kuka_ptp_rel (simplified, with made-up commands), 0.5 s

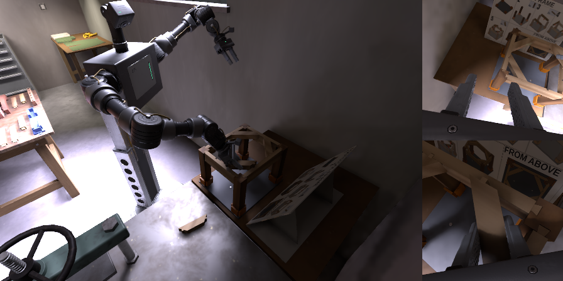R joints 86 32 -106 87 -43 -26 -54, 692 -216 1084, 58 12 -80, 19 -98 -1, 32. L joints 130 52 -104 121 -63 -1 -42, 558 256 1405, 62 -29 -73, -42 -91 0, 45. Torso joints 938. Base. Camera 782 -920 1801, -24 74 -63, 96 28 -4

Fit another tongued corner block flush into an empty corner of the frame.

R: PTP_REL {A1 -1.23, A2 -0.58, A3 -0.26, A4 -1.42, A5 1.12, A6 -0.06, A7 -0.72}
R: GRIP(0.0)
L: PTP_REL {A1 -0.06, A2 -0.04, A3 -0.02, A4 -0.20, A5 0.04, A6 0.05, A7 -0.14}
